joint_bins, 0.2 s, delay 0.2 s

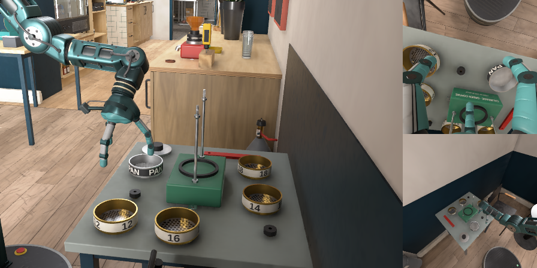R joints -12 33 52 -38 -97 -77, 531 27 130, -3 1 -100, 5 100 1, 140, tips 0 -79 153, 67 39 152, -68 39 153. Torso joints 812. Base. Camera 1058 -814 561, -31 88 -36, 94 35 4

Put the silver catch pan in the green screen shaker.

119 120 138 130 155 90 242 128 128 128 128 128 128 128 128 128 128 128 128 128
